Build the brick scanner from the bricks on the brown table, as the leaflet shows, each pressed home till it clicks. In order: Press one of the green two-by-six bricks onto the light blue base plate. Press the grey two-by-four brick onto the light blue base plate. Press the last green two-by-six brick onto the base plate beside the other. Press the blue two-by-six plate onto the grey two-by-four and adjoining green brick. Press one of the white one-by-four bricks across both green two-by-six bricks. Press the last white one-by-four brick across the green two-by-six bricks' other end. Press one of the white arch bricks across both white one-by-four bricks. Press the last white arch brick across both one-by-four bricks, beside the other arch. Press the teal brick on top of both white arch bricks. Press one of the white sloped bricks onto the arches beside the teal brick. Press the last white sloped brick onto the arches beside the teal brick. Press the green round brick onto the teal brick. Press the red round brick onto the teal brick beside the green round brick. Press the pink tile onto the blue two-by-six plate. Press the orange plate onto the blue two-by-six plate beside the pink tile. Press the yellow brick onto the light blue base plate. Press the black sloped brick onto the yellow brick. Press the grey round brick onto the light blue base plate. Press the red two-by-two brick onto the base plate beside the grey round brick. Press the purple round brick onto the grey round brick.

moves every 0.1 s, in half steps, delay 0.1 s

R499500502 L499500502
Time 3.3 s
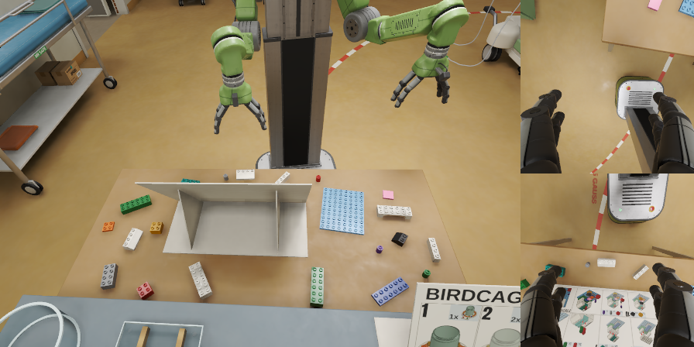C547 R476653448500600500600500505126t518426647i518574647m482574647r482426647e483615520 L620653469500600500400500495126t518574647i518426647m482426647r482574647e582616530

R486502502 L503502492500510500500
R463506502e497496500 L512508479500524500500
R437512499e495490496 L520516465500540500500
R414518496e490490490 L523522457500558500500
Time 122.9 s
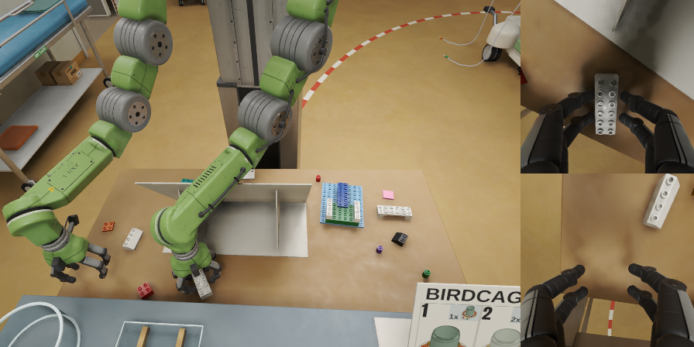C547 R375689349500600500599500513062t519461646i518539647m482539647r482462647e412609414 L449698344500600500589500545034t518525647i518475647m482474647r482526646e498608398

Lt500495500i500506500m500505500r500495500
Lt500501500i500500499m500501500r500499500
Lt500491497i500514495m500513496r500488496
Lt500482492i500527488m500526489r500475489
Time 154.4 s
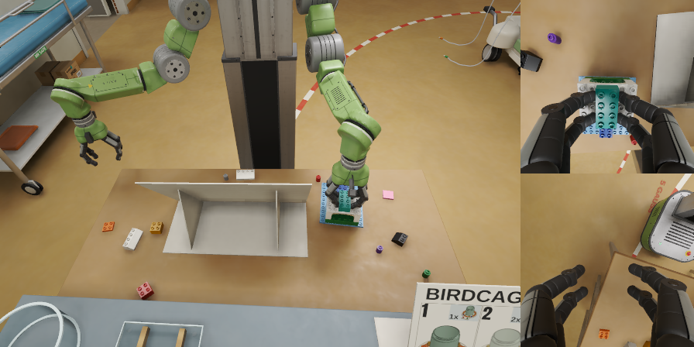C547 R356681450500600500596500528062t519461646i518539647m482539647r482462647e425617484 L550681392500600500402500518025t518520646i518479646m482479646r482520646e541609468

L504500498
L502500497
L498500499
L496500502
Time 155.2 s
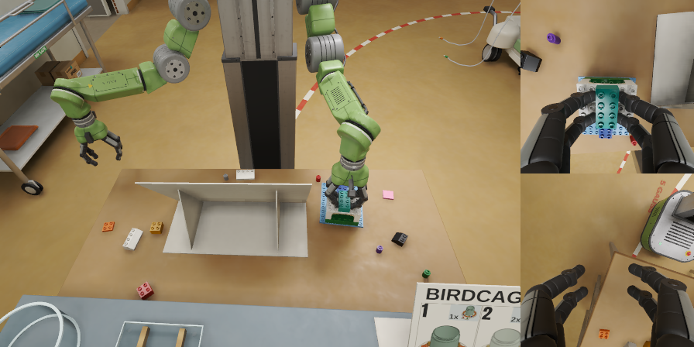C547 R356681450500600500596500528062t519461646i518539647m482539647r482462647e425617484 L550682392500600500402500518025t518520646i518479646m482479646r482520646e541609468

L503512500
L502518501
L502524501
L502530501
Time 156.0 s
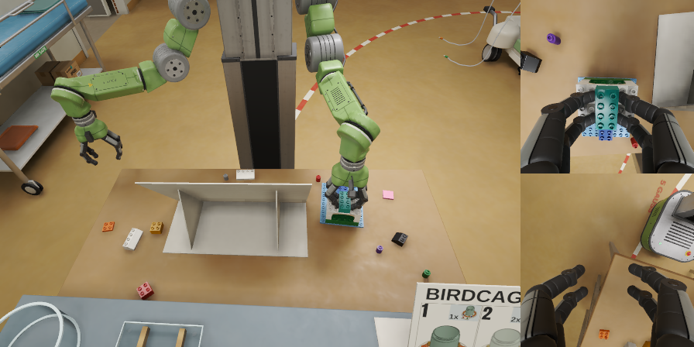C547 R355681451500600500596500528062t519461646i518539647m482539647r482462647e425617484 L550683392500600499402500518025t518520645i518479646m482479646r482519645e541609467

L500502503
L500498503
hold
hold
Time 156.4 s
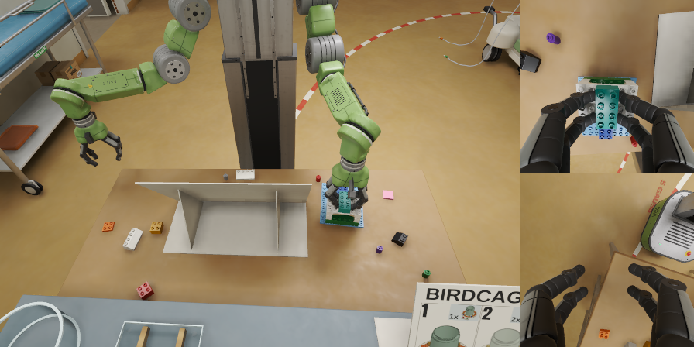C547 R356681450500600500596500528062t519461646i518539647m482539647r482462647e425617484 L550683392500600500402500518025t518520646i518479646m482479646r482520646e541609468

hold
hold
hold
hold
L501500498
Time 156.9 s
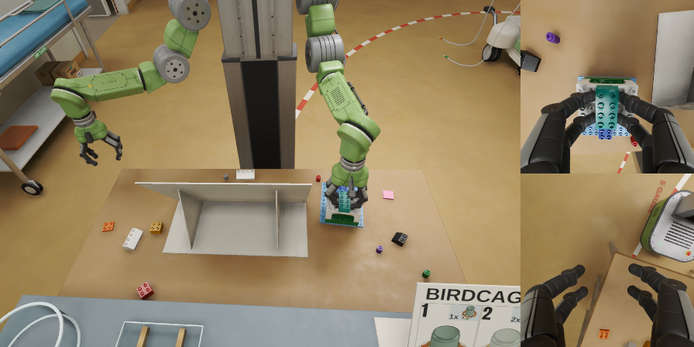C547 R356681450500600500596500528062t519461646i518539647m482539647r482462647e425617484 L550683392500600500402500518025t518520646i518479646m482479646r482520646e541609468

L502502497
L503504500
L505506504
L503510505
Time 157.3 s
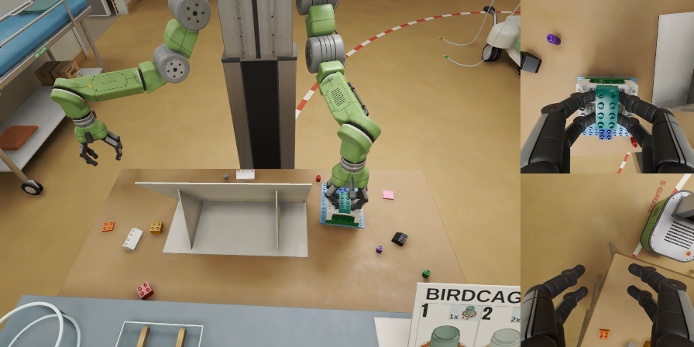C547 R356681450500600500596500528062t519461646i518539647m482539647r482462647e425617484 L551683392500600500402500518025t518520646i518479646m482479646r482520646e541609468

L502512507
L501514508
L501518508
L499520507
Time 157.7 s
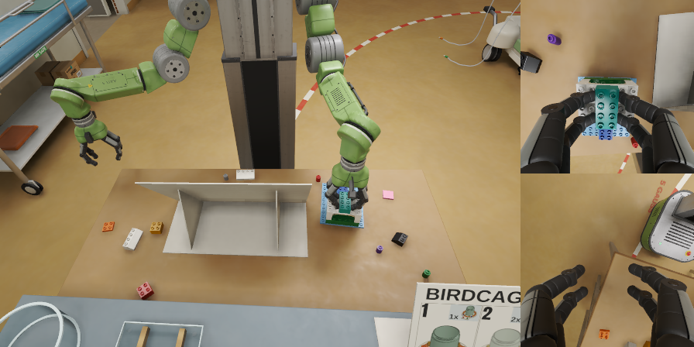C547 R356681450500600500596500528062t519461646i518539647m482539647r482462647e425617484 L551683392500600499402500518025t518520645i518479646m482479646r482520646e541609468

L498522506
L498524506
L498528503
L500530503
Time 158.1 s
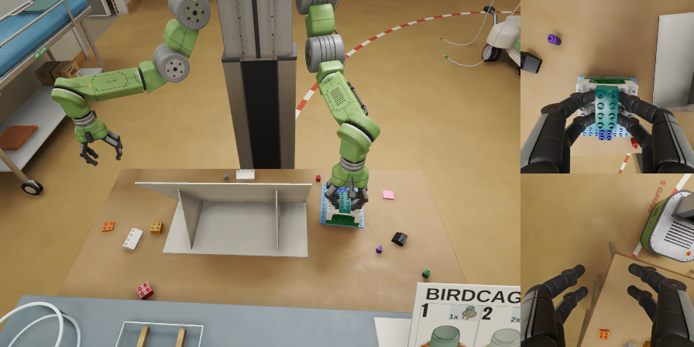C547 R356681451500600500596500528062t519461646i518539647m482539647r482462647e425617484 L551683392500600499402500517025t518520645i518479646m482478646r482519645e541609467

L503532502
L503536502
L505538504
L503540505
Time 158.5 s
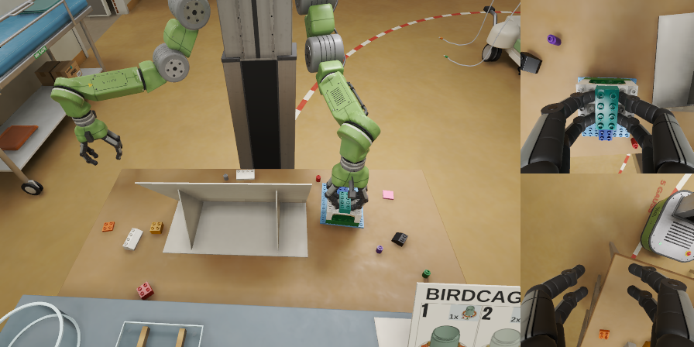C547 R355681451500600500596500528062t519461646i518539647m482539647r482462647e425617484 L551683392500600499402500518025t518520645i518479646m482479645r482519645e541609467

L501542506
hold
L501538506
L501520506
L501504506
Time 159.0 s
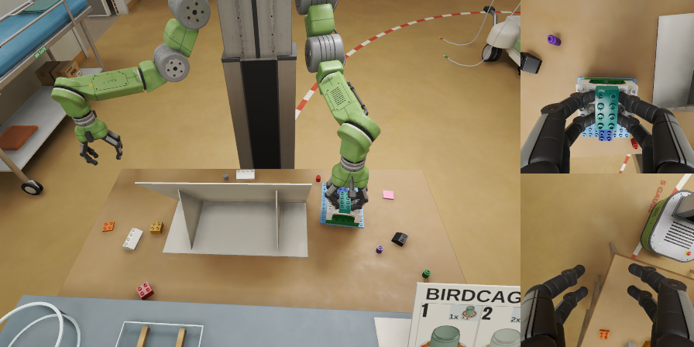C547 R356681451500600500596500528062t519461646i518539647m482539647r482462647e425617484 L551683392500600498402500518025t518520645i518479646m482479645r482519645e541610467

L501500506
hold
hold
hold
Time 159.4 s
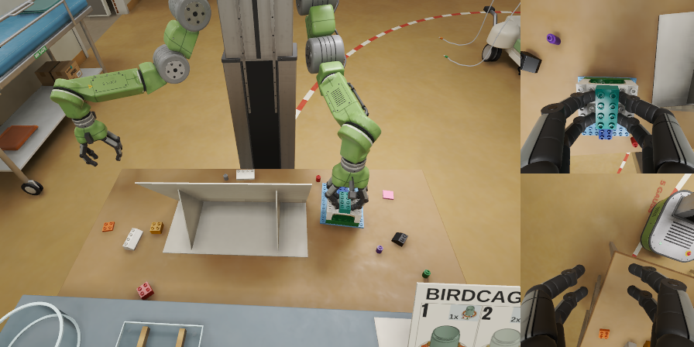C547 R356681450500600500596500528062t519461646i518539647m482539647r482462647e425617484 L551683392500600500402500518025t518520645i518479646m482479646r482520646e541609468

hold
hold
L502500501t500480492i500530487m500530487r500470486
Lt500491497i500514496m500514496r500486496
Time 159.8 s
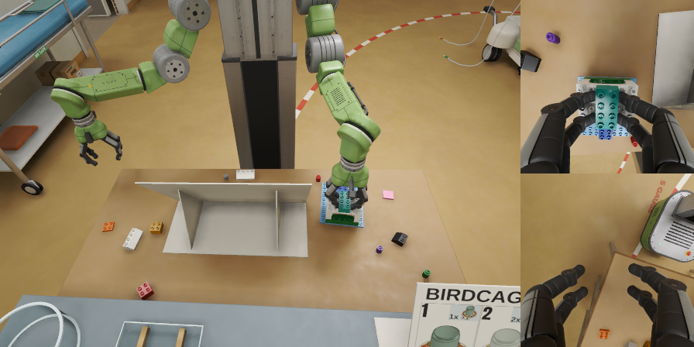C547 R356680450500600500596500528062t519461646i518539647m482539647r482462647e425617484 L550683392500600500402500518025t518520645i518479646m482478646r482520646e541609468

Lt500501500i500500501m500500501r500500501
L502498501i500499500m500499500r500501500
L502496501t500501500i500499500m500499500r500501500
L502490501t500501499i500499499m500499499r500501499
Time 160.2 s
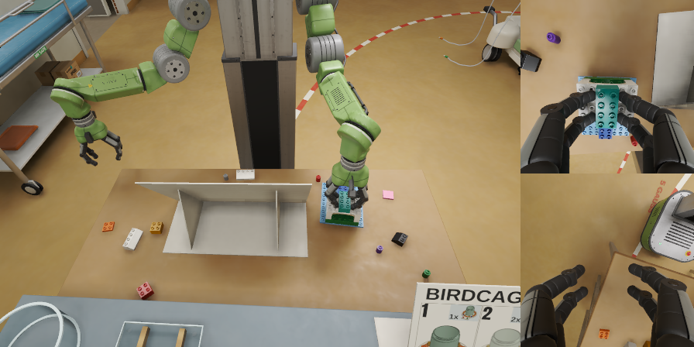C547 R356681450500600500596500528062t519461646i518539647m482539647r482462647e425617484 L551682392500600500402500518030t518522646i518477647m482476647r482522647e541609468

L503468500t500503499i500497499m500497499r500503499
L504448498t500503499i500496499m500496499r500503499
L503460500t500502500i500497500m500498500r500504500
L502484501t500502501m500498501
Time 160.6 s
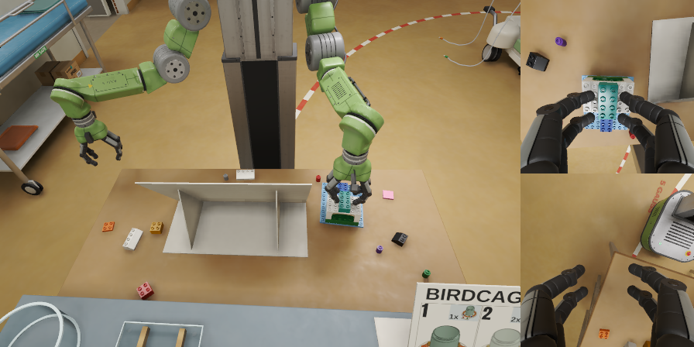C547 R356680450500600500596500528062t519461646i518539647m482539647r482462647e425617484 L551675392500600499402500518036t518525645i518473646m482473646r482525646e541608468

Lt500502502i500499501r500503501
Lt500502501
hold
Lt500501500
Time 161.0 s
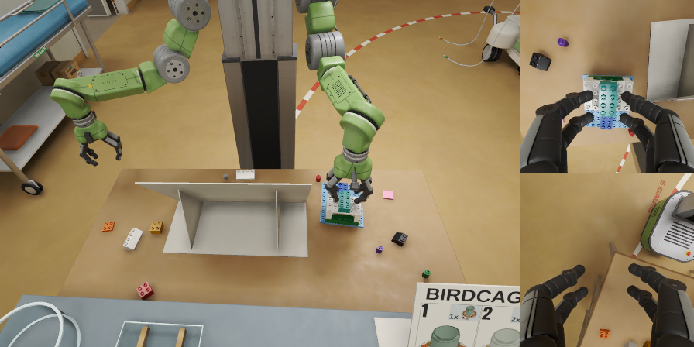C547 R356681450500600500596500528062t519461646i518539647m482539647r482462647e425617484 L551675392500600500402500518040t518528646i518472646m482472647r482528647e541607468

Lt500490502i500506502m500506502r500494502
Lt500490502
Lt500488501i500506502m500506502
Lt500488498i500508500m500508500r500492500
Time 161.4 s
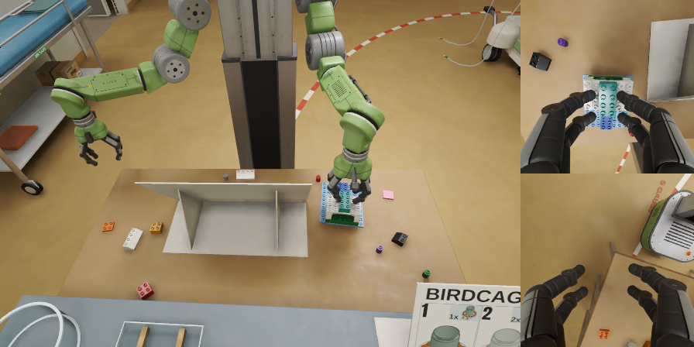C547 R356681450500600500596500528062t519461646i518539647m482539647r482462647e425617484 L551675392500600500402500518027t518519648i518476648m482476648r482523648e541607468

Li500509499m500509499r500491499
Li500510499m500510499r500491499
Lt500498500i500510498m500510498r500491498
Lr500493499
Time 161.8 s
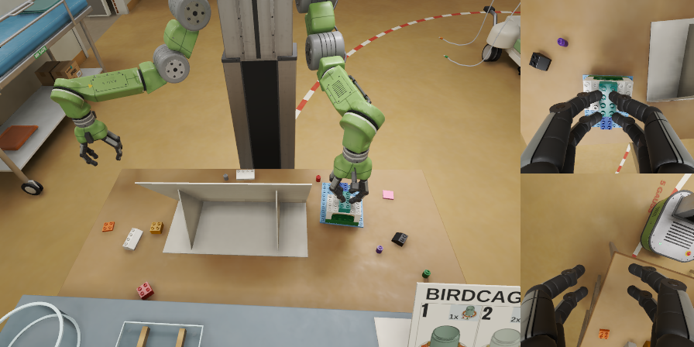C547 R356681450500600500596500528062t519461646i518539647m482539647r482462647e425617484 L551675392500600500402500518006t518509646i518487648m482486648r482514648e541607468

hold
hold
hold
L502504504
L501510506500502500500
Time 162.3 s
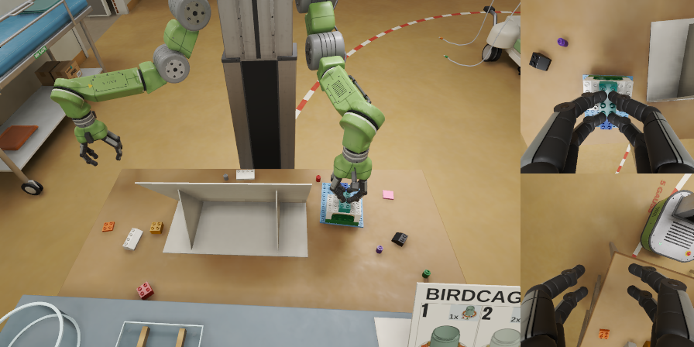C547 R356681450500600500596500528062t519461646i518539647m482539647r482462647e425617484 L551675392500600500402500518000t518508647i518492647m482492647r482508647e541607468

L501514506
L500512503
L500512503
L502514501
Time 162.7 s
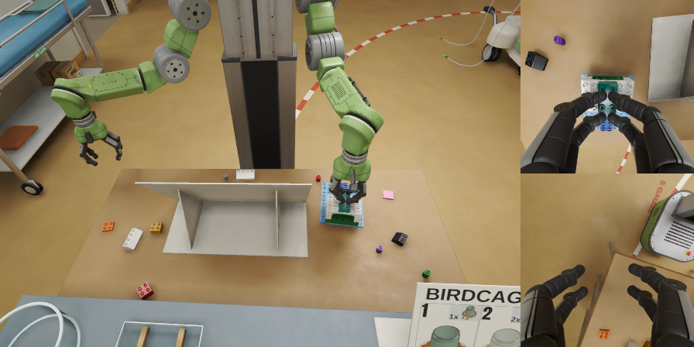C547 R356681450500600500596500528062t519461646i518539647m482539647r482462647e425617484 L551677392500600500402500518000t518508647i518492647m482492647r482508647e541608469

L503520502
L503526502m500500501
L503532502t501500500i500500501r500501501
L503536502t501501501m500499502r500502502
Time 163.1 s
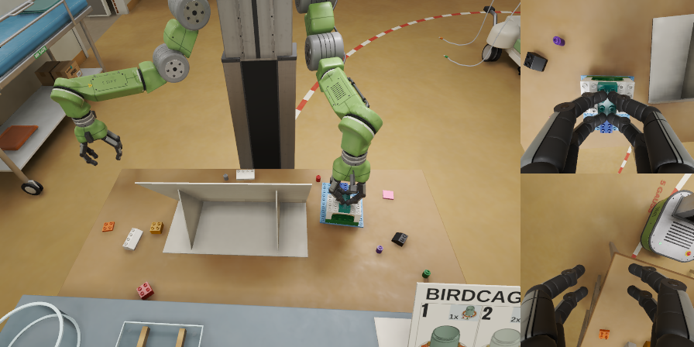C547 R355681451500600500596500528062t519461646i518539647m482539647r482462647e425617484 L551678392500600499402500519000t518508646i518492646m482492646r482507646e541608468

Lr500503502
L502534504t501502502i500498502m500499502
L502522504
L502510504
